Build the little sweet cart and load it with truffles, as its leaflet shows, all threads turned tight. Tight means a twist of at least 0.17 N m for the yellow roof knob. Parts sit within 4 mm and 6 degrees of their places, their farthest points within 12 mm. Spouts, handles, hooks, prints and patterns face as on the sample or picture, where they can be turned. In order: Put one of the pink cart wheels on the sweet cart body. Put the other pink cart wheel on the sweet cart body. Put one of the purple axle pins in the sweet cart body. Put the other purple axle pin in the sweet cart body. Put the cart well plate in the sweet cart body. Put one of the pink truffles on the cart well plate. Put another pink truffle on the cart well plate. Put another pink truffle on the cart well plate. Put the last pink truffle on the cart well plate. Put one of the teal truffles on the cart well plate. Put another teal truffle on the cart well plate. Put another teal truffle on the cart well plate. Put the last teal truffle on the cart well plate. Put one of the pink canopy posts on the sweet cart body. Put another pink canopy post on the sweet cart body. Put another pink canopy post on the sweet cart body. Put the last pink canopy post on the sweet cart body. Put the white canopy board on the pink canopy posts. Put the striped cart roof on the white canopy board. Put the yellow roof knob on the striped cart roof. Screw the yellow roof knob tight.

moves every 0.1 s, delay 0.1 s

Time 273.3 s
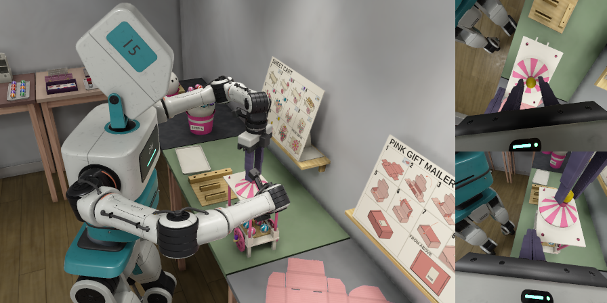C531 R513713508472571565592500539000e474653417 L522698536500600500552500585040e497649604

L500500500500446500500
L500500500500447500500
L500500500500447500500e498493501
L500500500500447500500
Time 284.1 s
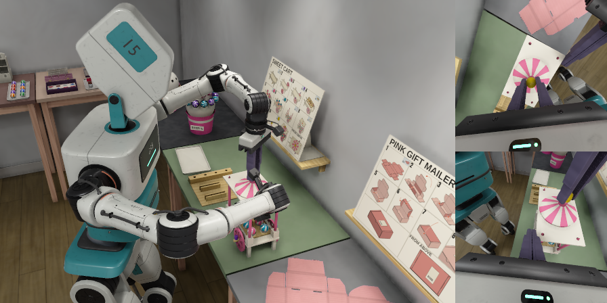C531 R513712509472571565592500539000e474653417 L522698536500600500438500421025e494638605

L501502500500549500500e502507501
L501502500500530500500
L500502500500510500500
hold
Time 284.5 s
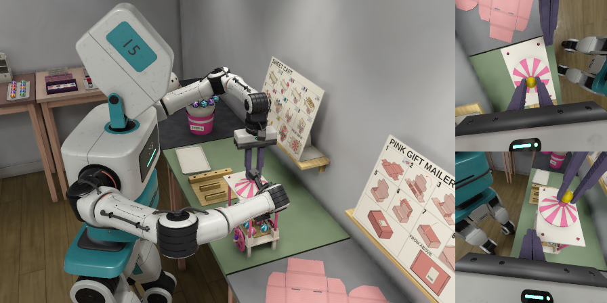C531 R512712508473571565592500539000e474653417 L522698536500600500403500475025e495641605

hold
L500502500500520500500
L500502500500536500500
L501502500500526500500
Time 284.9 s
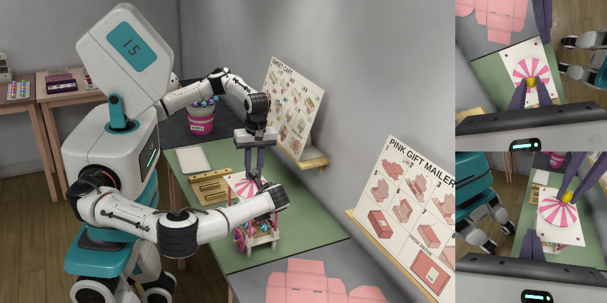C531 R512713508472571565592500539000e474653417 L522698536500600500401500489025e495642605

hold
hold
hold
L500502501500507500500
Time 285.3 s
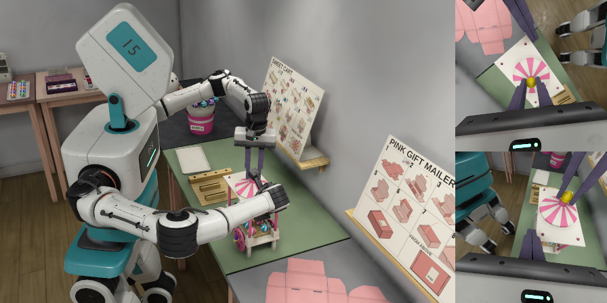C531 R512712508473571565592500539000e474653417 L522698536500600500401500511025e495643605

L500502501500513500500e499499502
L501502501500510500500
hold
hold
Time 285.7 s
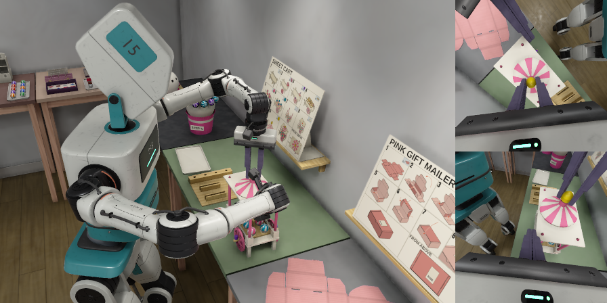C531 R512712509472571565592500539000e474653417 L522698536500600500402500522025e495643605

hold
L500502500500508500500
L500502500500514500500
L499502500500511500500
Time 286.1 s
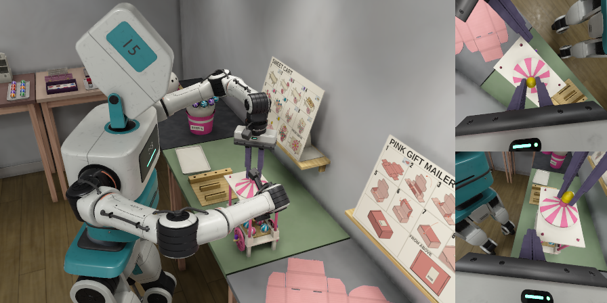C531 R512712509472570565592500539000e474653417 L522698536500600500404500528025e495643605

hold
hold
L499501500500501501500
R500500500 L499501501500500501525
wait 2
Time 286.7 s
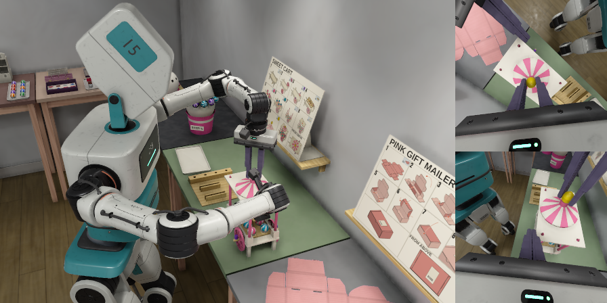C531 R512713509472570565592500539000e474653417 L522698536500600500406501533025e495644605

L499501500
hold
hold
R500499498 L500499500
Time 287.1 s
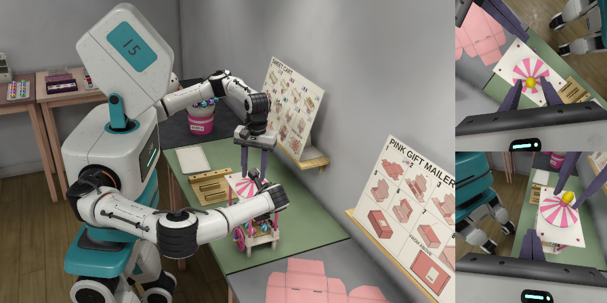C531 R512713509472571565592500539000e474653417 L522699536500600500406500533050e495644605

R499495493 L500492500
R498488486500500499540 L500484500
R499479477 L499477502
R500473471 L498473508
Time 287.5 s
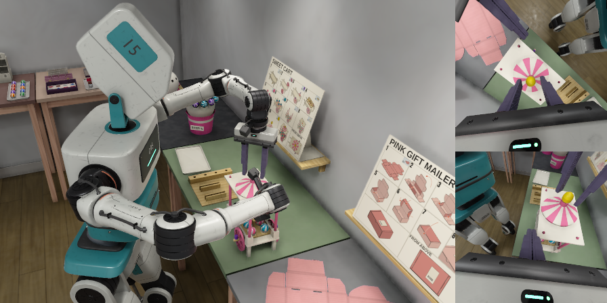C531 R512710505473571565592500539000e472652415 L522695536500600500406500533050e495642605

R500476474 L496476522
R500484482 L492483536e484488529
R500492492 L491487541e478486535
L491489538e481493531
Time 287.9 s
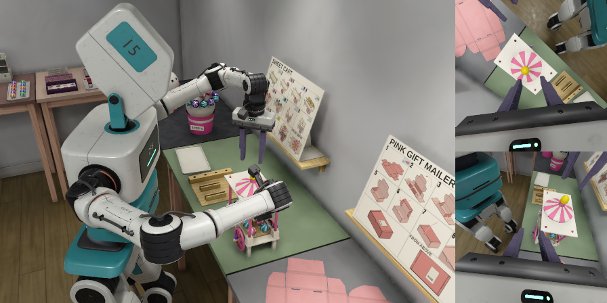C531 R512700494473571565592499538040e467649410 L520685545500600500406500533050e491638612

R500500500 L493493529
L496495519
L498497510
hold
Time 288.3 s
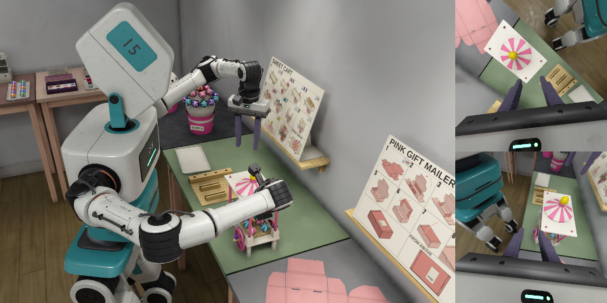C531 R512699494473571565592499539040e467649410 L517682558500600499406500533050e484636623

hold
hold
hold
L500501500
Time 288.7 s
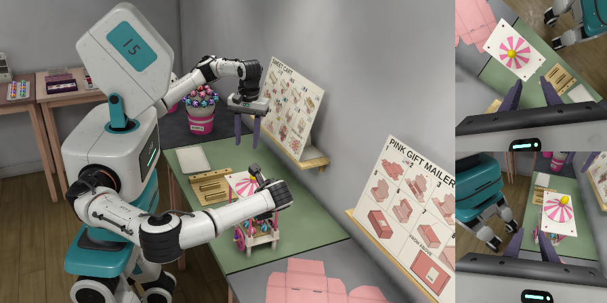C531 R512699494473571565592500539040e467649410 L517681559500600500406500533050e484636623

hold
L500501500
hold
hold
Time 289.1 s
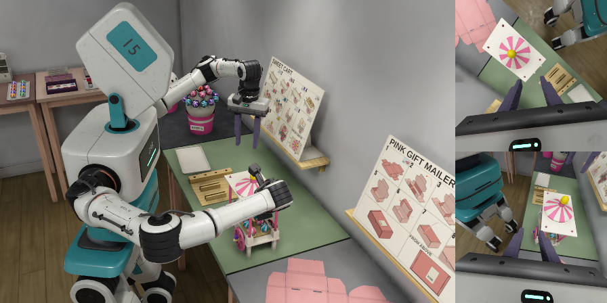C531 R512699494473571565592500539040e467649410 L517682559500600500406500533050e484637623

hold
hold
hold
hold
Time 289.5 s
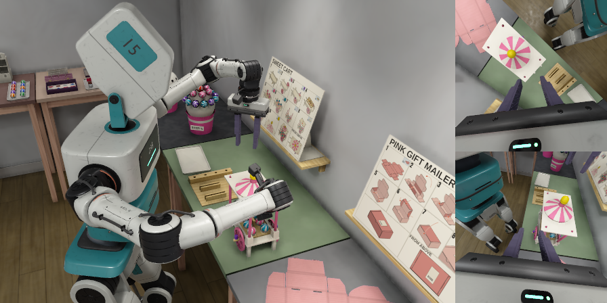C531 R512699494473571565592500539040e467649410 L517682559500600500406500533050e484637623

hold
hold
hold
hold
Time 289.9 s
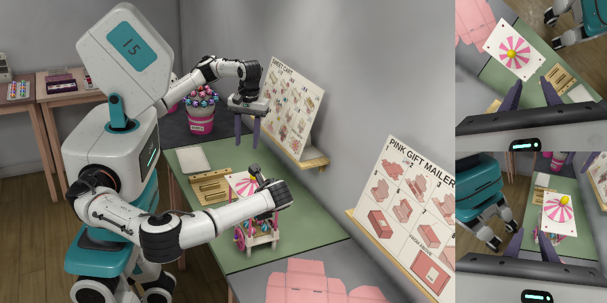C531 R512699494473571565592500539040e467649410 L517682559500600500406500533050e484637623

done
